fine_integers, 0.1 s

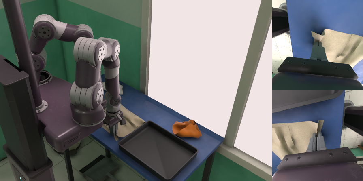R 268 -93 13, -1 0 -100, -100 0 1, 6. L 276 40 14, 0 0 -100, 100 1 0, 2. Base. Camera -444 -913 1041, 60 56 -58, 69 -72 1
26844,-9345,1323,22220,-22145,-91,644,27591,3968,1373,22071,22303,-12,181,0,0,0

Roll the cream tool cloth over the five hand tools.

26895,-9363,1182,22225,-22148,-70,625,27649,3985,1127,22069,22307,6,0,3,10,0
